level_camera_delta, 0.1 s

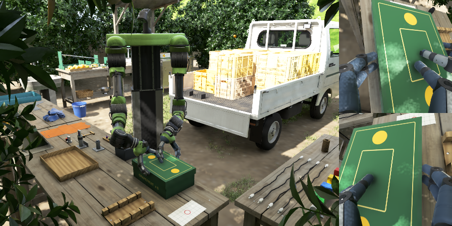R -85 665 1188, 61 73 -31, -62 19 -76, 93, tips 0 -53 146, 12 58 147, -12 58 147. L -2 665 1288, 11 69 -71, -87 -28 -41, 73, tips 0 47 145, 12 -43 147, -12 -43 147. Base. Camera 1590, 0 30 95, 100 1 0

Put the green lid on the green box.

R494475495500500500515t500489500i500505500m500505500 L507475505500500500505t500502500i500496500m500497501 B500500500
